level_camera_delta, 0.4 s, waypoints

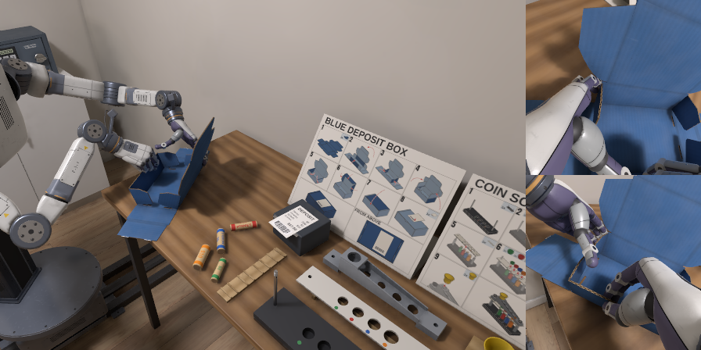R -384 718 1054, 13 94 32, 99 -8 -14, 0, tips 16 39 124, 24 52 124, 9 52 125, -10 40 63, -21 39 57. L -288 708 1088, -26 59 -77, -93 -37 3, 96, tips 15 36 106, 21 -131 106, 4 -131 108, -13 -131 105, -31 -125 83. Base. Camera 1553, 0 58 81, 100 0 0

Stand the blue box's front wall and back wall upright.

R509499499502500509500t503527487i497489495m496487493r500500496l500500496 L488513502497500478500t500500500i500503502m500500500r500500500l500500500 B500500500
